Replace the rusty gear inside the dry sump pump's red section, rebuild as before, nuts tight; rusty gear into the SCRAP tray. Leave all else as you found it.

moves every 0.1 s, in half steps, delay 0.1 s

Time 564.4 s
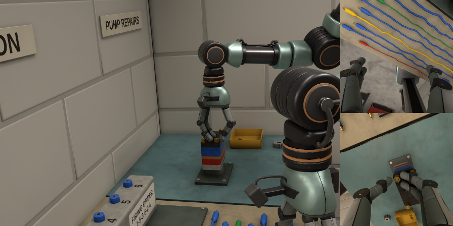C515 R525592530500600500421500561016t500483646i512516647m488516646e604536538 L538587374500600500482500598126t500575645i512426647m488426647e616536388

R502496499500614500500
R502496499501614502500
R500498500501614502500
R502498499500612500500
R502498499500604500500
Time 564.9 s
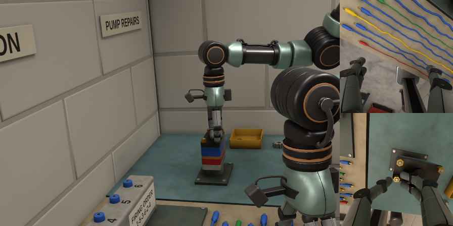C515 R524592530500600500525500597016t500483646i512516647m488516646e604536538 L538587374500600500482500598126t500575645i512426647m488426647e616536388

R502498499500588500500
R502502499500558500500
R502504499500530500500
R502502499500512500500
hold
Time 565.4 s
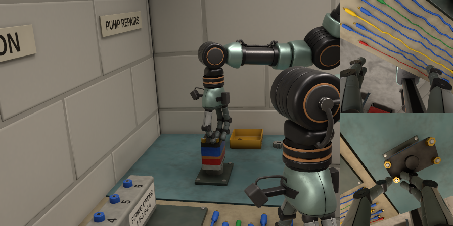C515 R524593530500600500566500575016t500483646i512516647m488516646e604536538 L538587374500600500482500598126t500575645i512426647m488426647e616536388

hold
R502498499500492500500t500504500i500496500m500497500
R502498499500486500500t500505500i500495500m500496500
R502498499500490500500t500505500i500495500m500496500
R504498498500494500500t500505500i500495500m500496500
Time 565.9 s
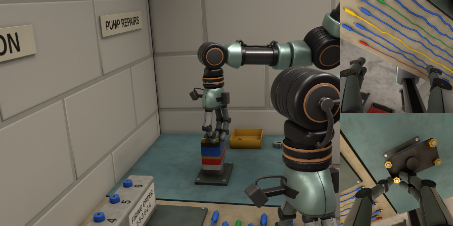C515 R524593530500600500562500579010t500486646i512513647m488513646e604536538 L538587374500600500482500598126t500575645i512426647m488426647e616536388

Rt500500499i500495500m500496500
R504498500500492500500t500499500i500494500m500496501
R504498500500462500500i500494499m500495500
R502500499500430500500m500495500
R502500499500406500500t500505498i500497498m500498498
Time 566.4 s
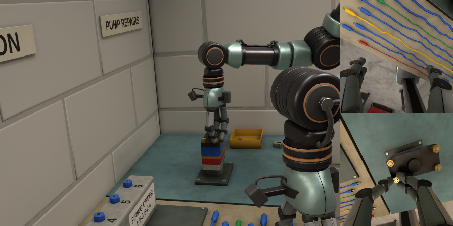C515 R524592530500600500544500590005t500486646i512508647m488507647e604536538 L538587374500600500482500598126t500575645i512426647m488426647e616536388

R504498498500392500500t500510495i500494497m500496497
R504498498500388500500t500513494i500492496m500494496
R504498498500388500500t500513495i500490496
R504498500498384501500t500509497i500493497m500497499
R503496501498386501500i500492497m500496499
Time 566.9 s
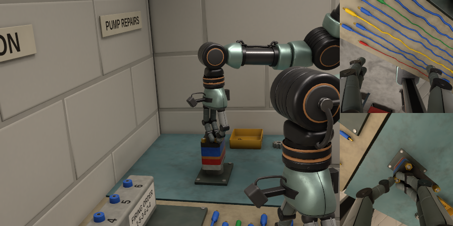C515 R525593530500600500448500586001t500489645i512507646m488506645e604536538 L538587374500600500482500598126t500575645i512426647m488426647e616536388

R503498501500386500500t500508497m500496499
R502498499500388500500t500509496m500495498
R502498499500386500500t500511495i500490496m500495498
R502498499500384500500t500509496i500491496m500496498
R502498499500388500500t500510495i500491496m500495498
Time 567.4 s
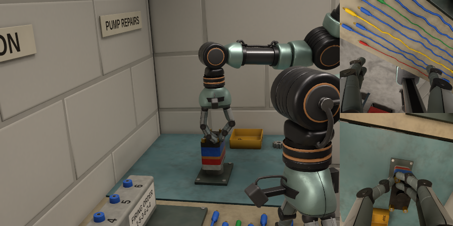C515 R525593530500600500400500496001t500489645i512507647m488506645e604536538 L538587374500600500482500598126t500575645i512426647m488426647e616536388

R502496499500386500500t500509496m500496498
R502496499500384500500t500510495m500495498
R502498499500386500500t500512495i500490496m500494498
R501498497500384500500t500510495i500491496m500495498
R503496497500384500500t500512495i500490496m500494498
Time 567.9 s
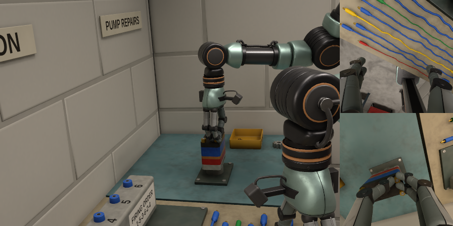C515 R524593531500600500455500411000t500489645i512507646m488505645e604536538 L538587374500600500482500598126t500575645i512426647m488426647e616536388

R503496497500386500500
R504498498500386500500
R504498498500388500500
R504498498500384500500
R504498498500384500500
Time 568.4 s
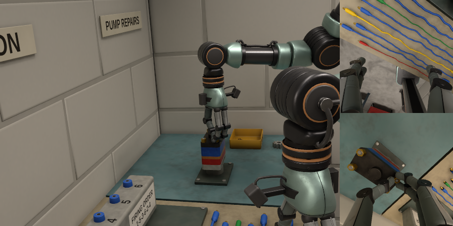C515 R524592530500600500556500417000t500488645i512506646m488505646e604536538 L538587374500600500482500598126t500575645i512426647m488426647e616536388

R504498498500388500500
R504498498500396500500
R504498498500414500500
R504498498500448500500
hold
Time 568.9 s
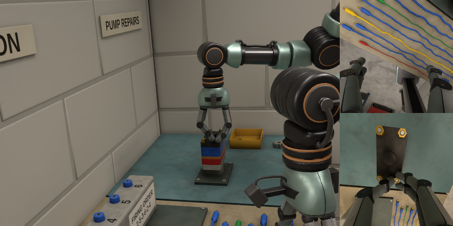C515 R524592530500600499600500493000t500488645i512506646m488505646e604536538 L538587374500600500482500598126t500575645i512426647m488426647e616536388

hold
hold
R504496498t500506497i500495498m500498499
R504494498500508500500t500499500i500499500m500499500
R504494500500538500500t500499500i500501500m500502500
R504492500503570501500t500498500i500503500m500503500
